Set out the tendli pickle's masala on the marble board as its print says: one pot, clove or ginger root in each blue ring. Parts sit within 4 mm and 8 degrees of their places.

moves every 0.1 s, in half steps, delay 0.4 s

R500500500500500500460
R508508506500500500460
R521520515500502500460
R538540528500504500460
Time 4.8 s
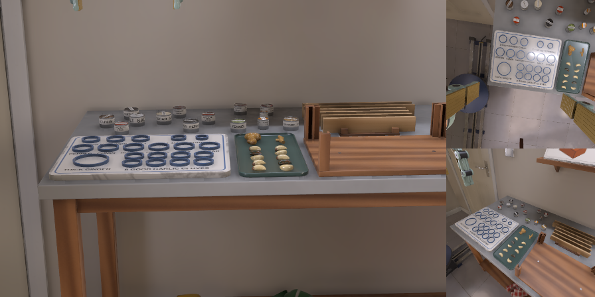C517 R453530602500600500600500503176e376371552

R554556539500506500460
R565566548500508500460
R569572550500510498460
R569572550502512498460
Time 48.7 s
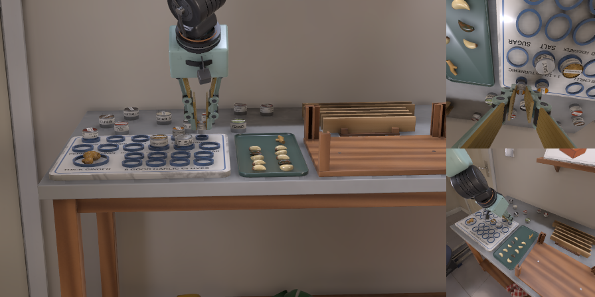C517 R485596645498584555400500497020e431425571

R500512498
hold
hold
R500498500
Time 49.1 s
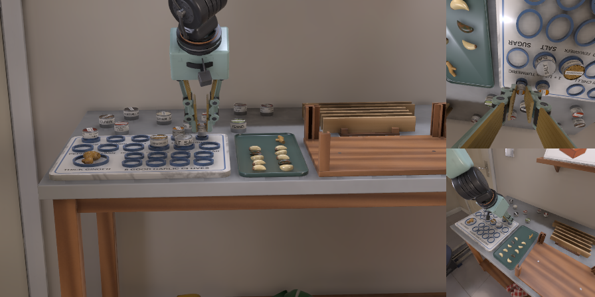C517 R485598645498584554400500497020e433426572

hold
hold
R500500500500502500522
hold
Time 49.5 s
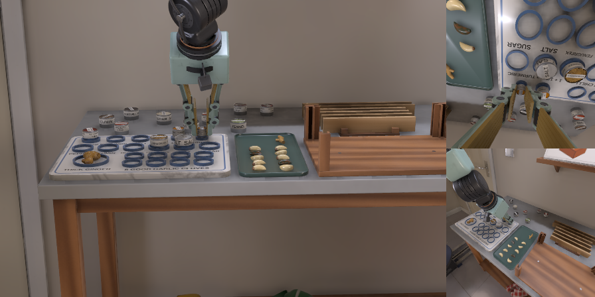C517 R486599645498584555400500497020e433427572

hold
hold
hold
hold
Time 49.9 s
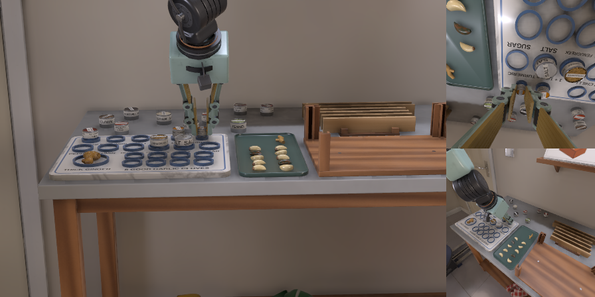C517 R486599645499584555400500498021e433427572

R500488500
R500468500
R507458510
R518464529
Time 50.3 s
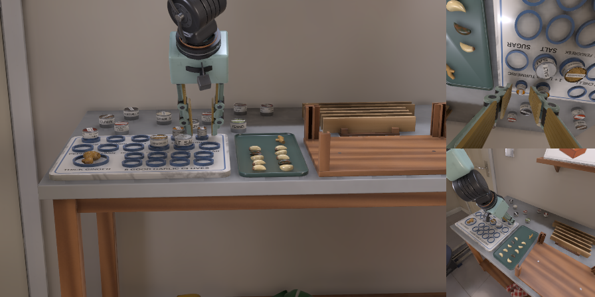C517 R486599645499584554400500498042e433427572

R533480554502498500500
R546488573504498500500
R553496585506500500500
R555500589506502498500
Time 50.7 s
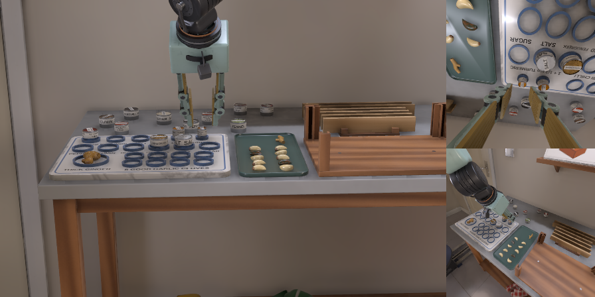C517 R487592648499584555400500498042e430423572

R557498590508502496500
R557498588508502496500
R557500590510502499500
R557498592510502497500
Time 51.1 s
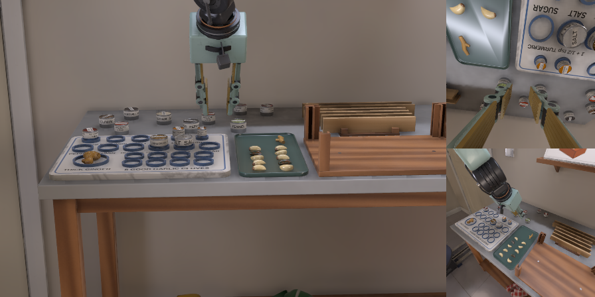C517 R497591664497583556400499497042e432431579

R557500590510502497500
R555500589510502497500
R557502590510502497500
R557504592510502497500
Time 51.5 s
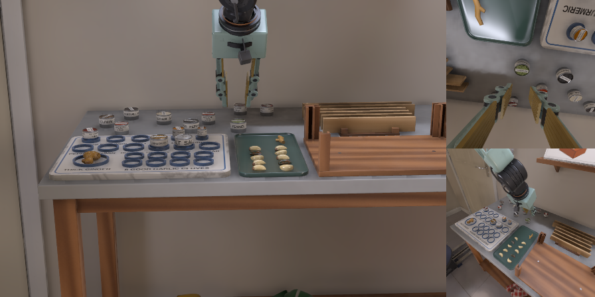C517 R507590680497581558400498497042e434440584

R551508583510502497500
R540516567
R525518544
R513518521
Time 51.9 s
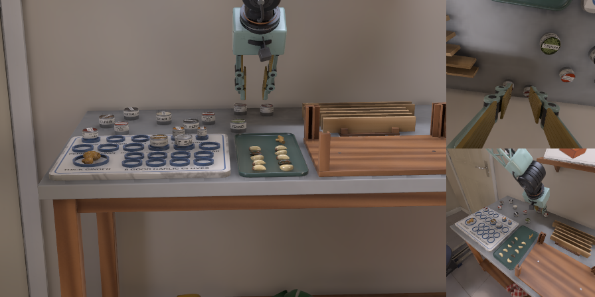C517 R520591700497579561400499497042e439461594

R504512506
hold
R500500500504502498500
hold
